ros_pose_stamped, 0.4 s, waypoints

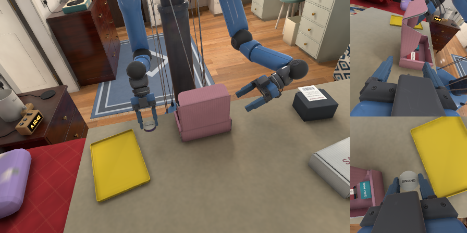R 560 -216 108, 54 2 -84, 6 -100 1, 51. L 564 178 142, 6 -91 -42, -100 -7 2, 82. Base. Camera 1227 -103 716, -75 0 -66, 12 98 -14
right_pose: {position: {x: 0.5601, y: -0.2160, z: 0.1082}, orientation: {x: -0.960, y: -0.031, z: -0.279, w: 0.003}}
right_gripper: {position: 0.0506}
left_pose: {position: {x: 0.5636, y: 0.1779, z: 0.1421}, orientation: {x: 0.619, y: -0.570, z: 0.390, w: 0.373}}
left_gripper: {position: 0.0822}
base: {forward: 0.0000, left: 0.0000, turn_left: 0.000}

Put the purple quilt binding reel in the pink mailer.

right_pose: {position: {x: 0.5029, y: -0.1171, z: 0.1216}, orientation: {x: -0.960, y: -0.031, z: -0.278, w: 0.005}}
right_gripper: {position: 0.0461}
base: {forward: 0.0001, left: 0.0000, turn_left: 0.000}
